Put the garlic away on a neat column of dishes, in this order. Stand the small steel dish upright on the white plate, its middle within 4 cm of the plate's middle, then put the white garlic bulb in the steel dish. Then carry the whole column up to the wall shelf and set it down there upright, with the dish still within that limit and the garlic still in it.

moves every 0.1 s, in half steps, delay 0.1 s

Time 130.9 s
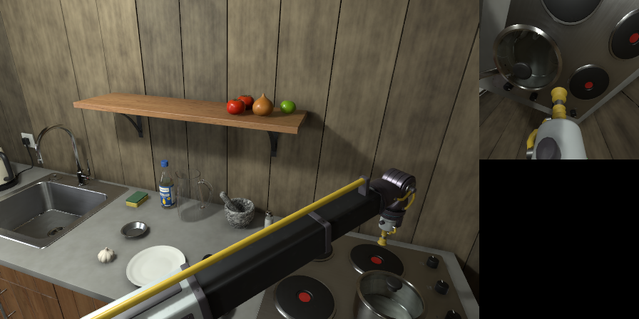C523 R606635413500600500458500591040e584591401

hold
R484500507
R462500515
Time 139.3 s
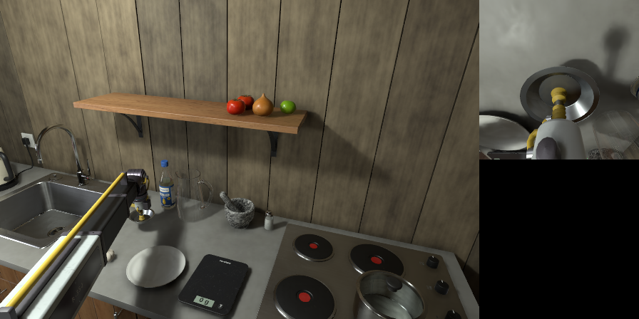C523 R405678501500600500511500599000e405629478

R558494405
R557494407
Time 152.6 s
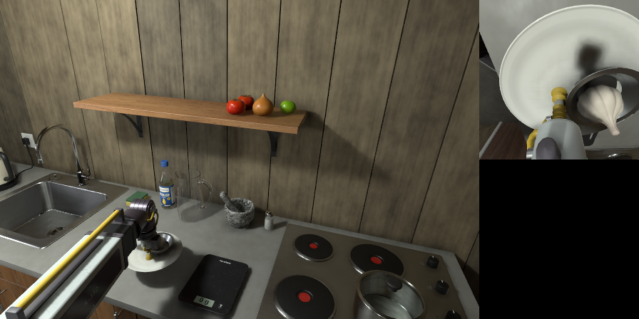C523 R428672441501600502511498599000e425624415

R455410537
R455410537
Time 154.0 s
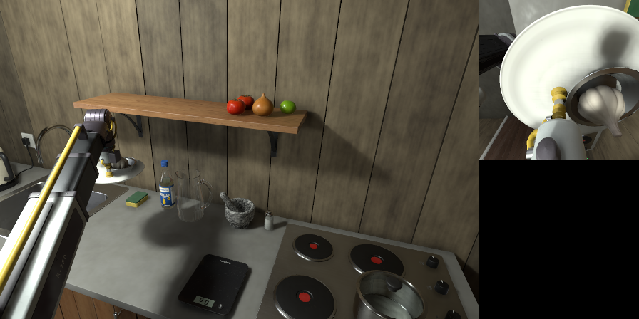C523 R394608467501600502511498599000e398570442

R455410537
R455410537503500500500
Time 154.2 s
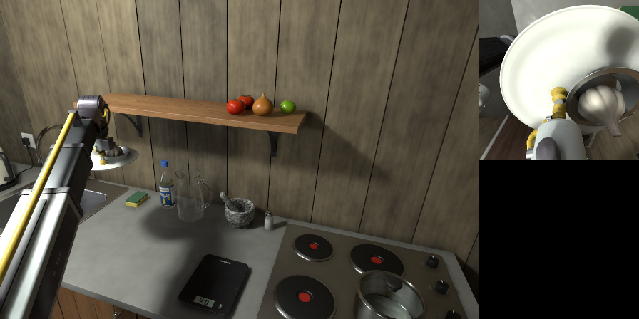C523 R389598471501600502511498599000e393561446

R455410537506500500500
R453410535
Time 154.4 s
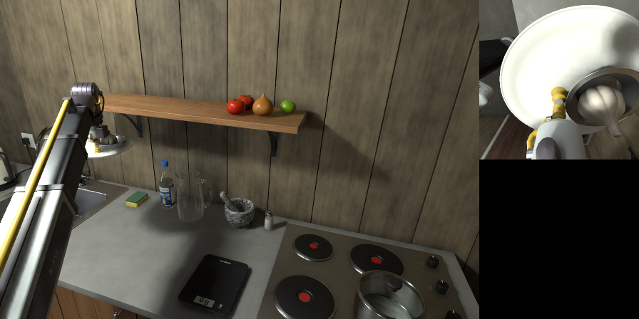C523 R385589475501600503511497599000e389553450

R453410535504500501500
R456412538504500501500
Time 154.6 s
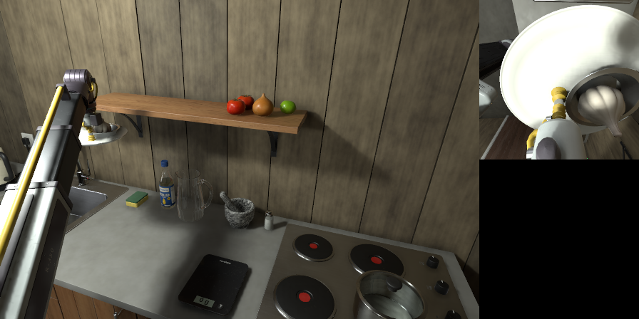C523 R380580479501600504511496599000e385545454

R462414547506500500500
R472426556506500500500
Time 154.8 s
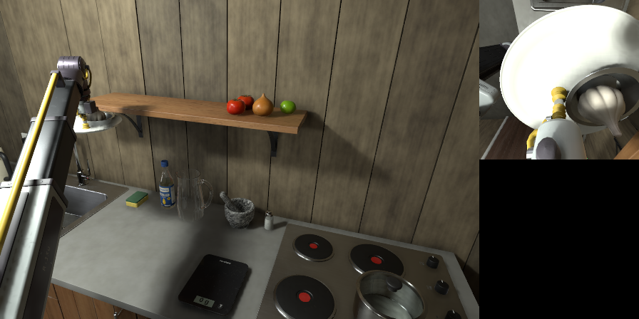C523 R375571483500600506511494599000e381537457

R481440569
R491454576
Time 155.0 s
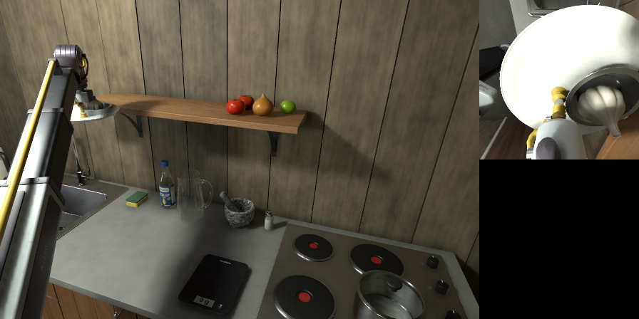C523 R372564489500600507511493599000e378529463

R503464585500500500500
R510474586499500499500
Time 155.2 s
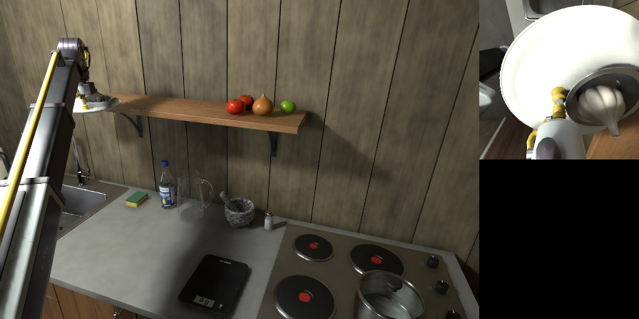C523 R372560498500600507511493599000e376524471

R515482589497500500500
R519486588497500500500
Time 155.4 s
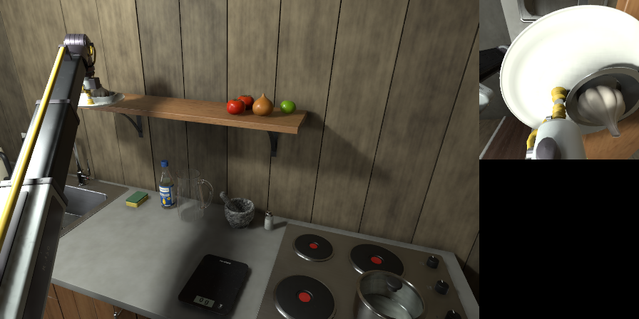C523 R373558507500600506511494599000e377522480

R525492588497500500500
R529498586497500497500
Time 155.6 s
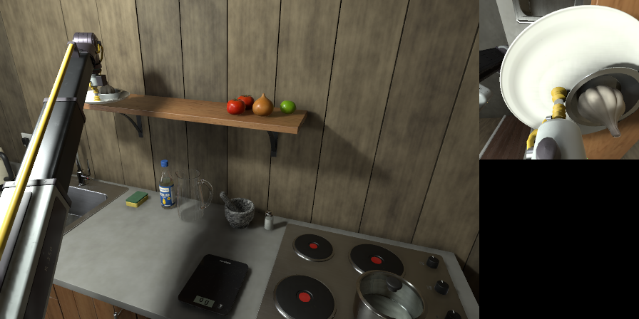C523 R375557516500600505511495599000e379520490

R532504586497500497500
R531504585
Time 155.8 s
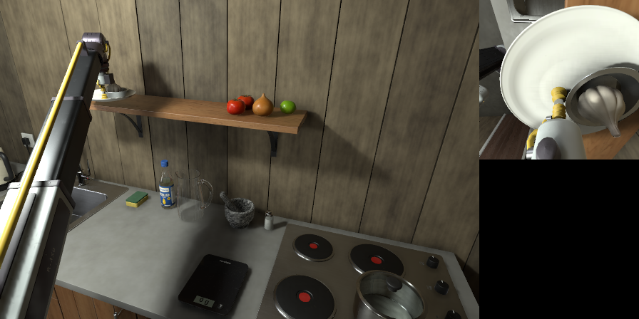C523 R378557526501600503511497599000e381520499

R529502581500500500500
R528502574500500500500
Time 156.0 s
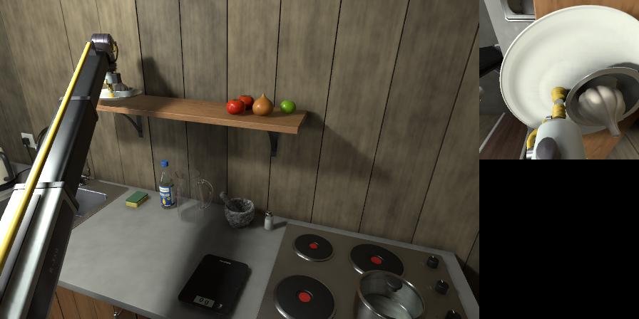C523 R381558534501600502511498599000e383520509

R522504559
R515504544
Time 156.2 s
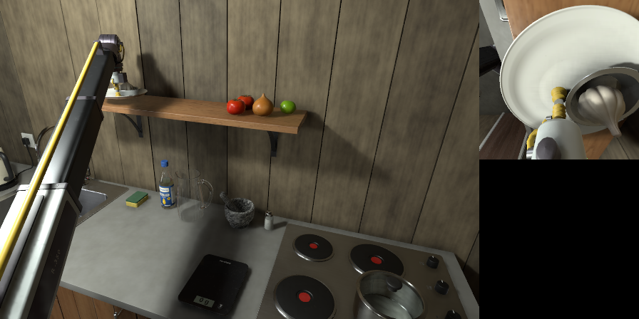C523 R384559542501600502511498599000e386520517

R508506525
R508512514
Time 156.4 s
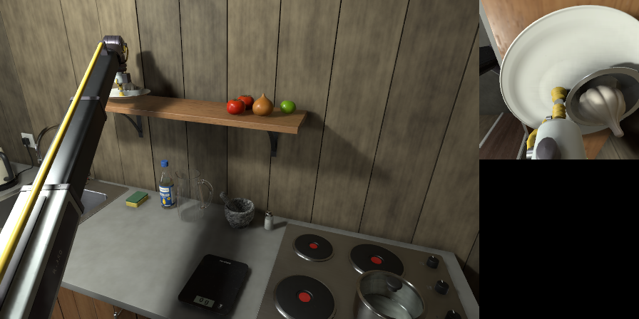C523 R385559546501600502511498599000e387521522

R504518507
R503520503
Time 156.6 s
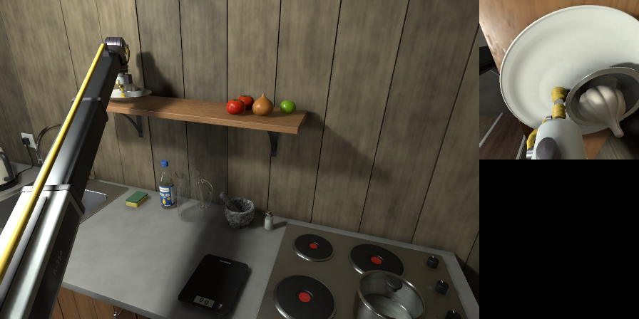C523 R386561547501600502511498599000e388522523

R500518500
R501516499
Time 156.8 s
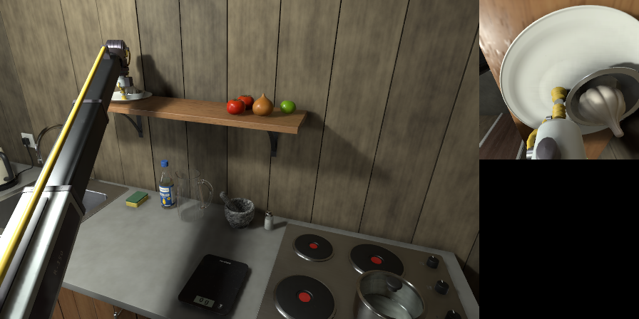C523 R386563548501600502511498599000e388525524

R501516499
hold
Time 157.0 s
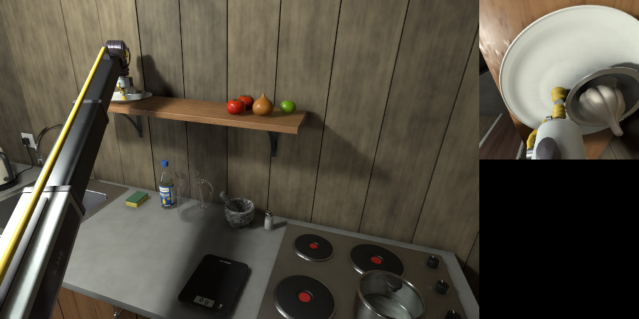C523 R386564548501600502511498599000e388525524

hold
R501516499500500500530
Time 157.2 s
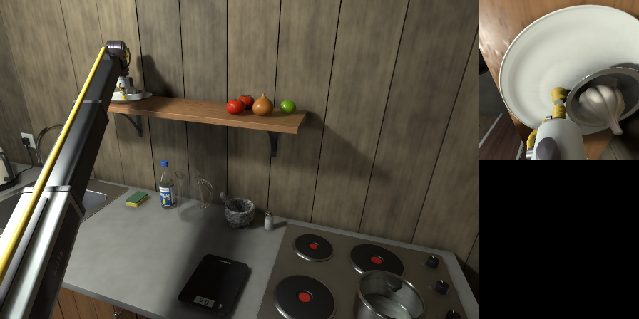C523 R386564548501600502511498599000e388525524

hold
hold
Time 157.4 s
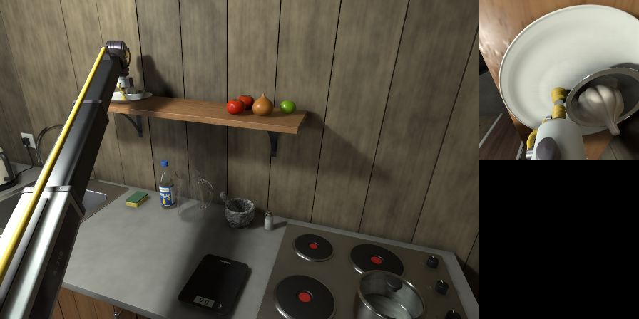C523 R386564548501600502511498599000e388525524

hold
hold
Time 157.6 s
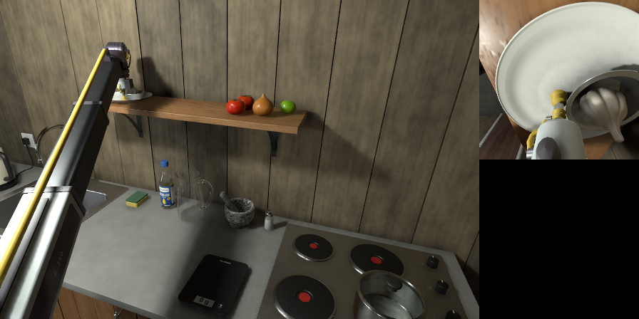C523 R386565548501600502511498599040e388526524

R500504497
R500498497
R500488497
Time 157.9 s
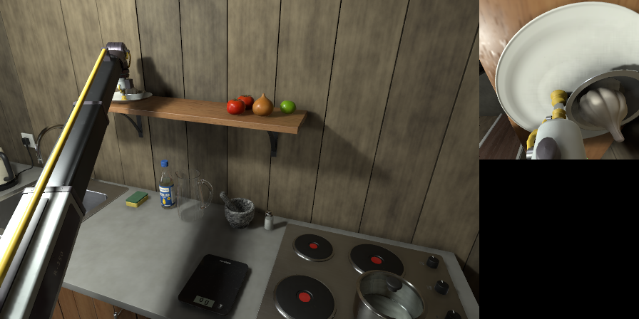C523 R386565548501600502511498599040e388527524

R499476493
R496470487
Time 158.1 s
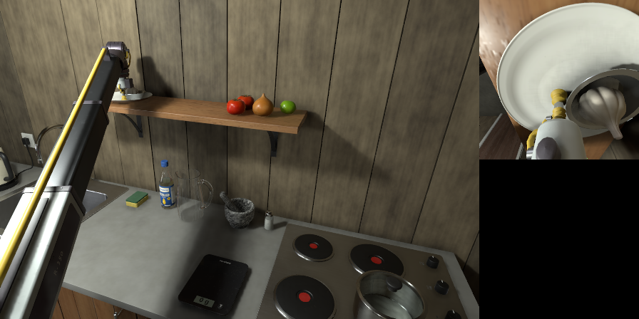C523 R386564548501600502511498599040e388526524

R493458484
R494446486
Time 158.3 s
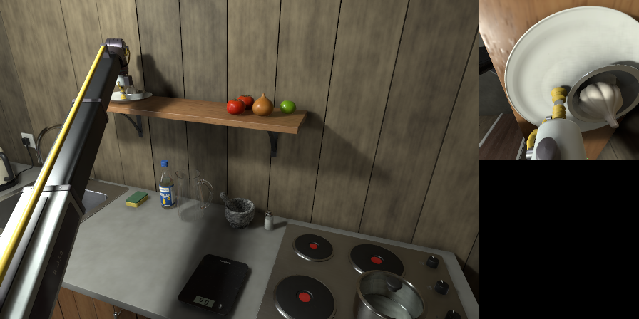C523 R386561547501600502511498599040e388523523

R493434479
R486426460504500501500
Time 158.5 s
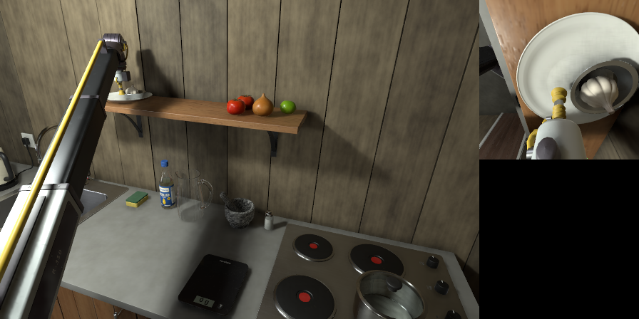C523 R385556545501600502511498599040e387518521

R479428439508500500500
R472432424511500500500
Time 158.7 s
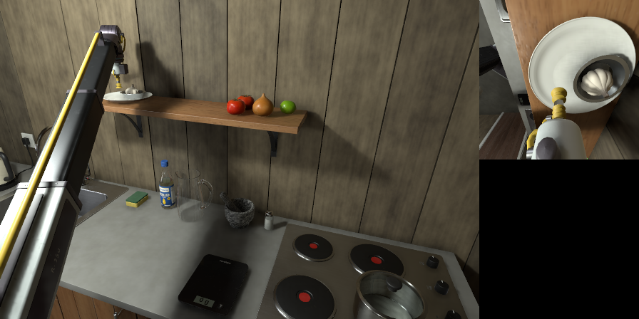C523 R384549542500600503511497599040e387511518

R472442424510500501500
R476450433508500503500
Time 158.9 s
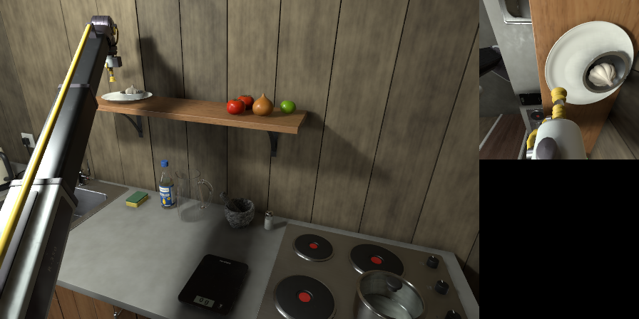C523 R381541534500600507511493599040e384505509

R485466456
R492484480503500500500
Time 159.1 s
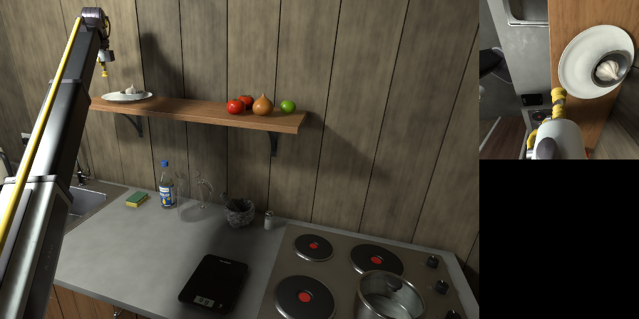C523 R379536527500599511511490599040e382501501

hold
hold
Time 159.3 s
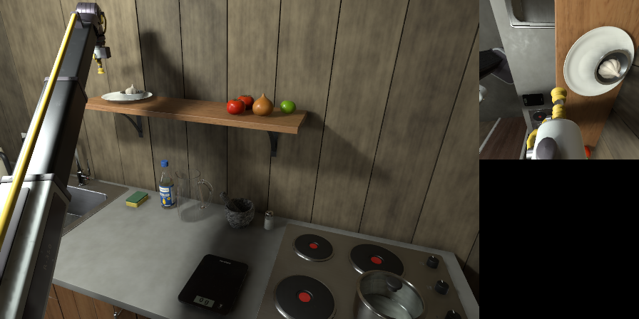C523 R378534524499599512511489599040e381499498

hold
hold
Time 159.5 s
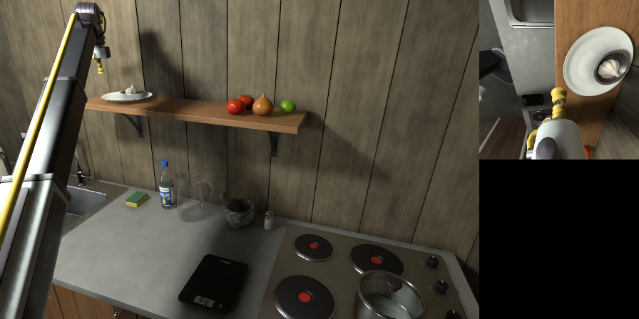C523 R378534524500599512511488599040e381499498

hold
hold
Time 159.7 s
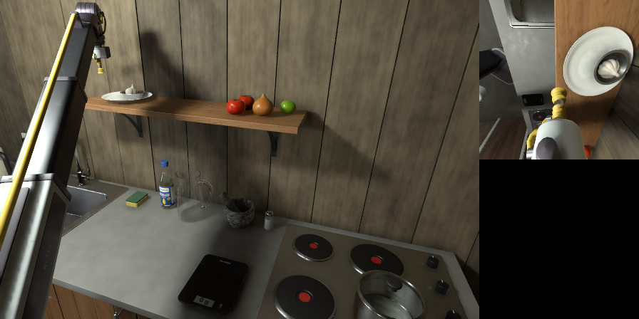C523 R378534524500599512511488599040e381499498

R501500499
hold
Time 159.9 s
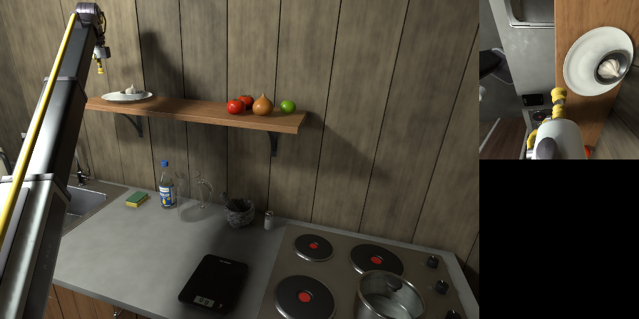C523 R378534524500599512511488599040e381499498

hold
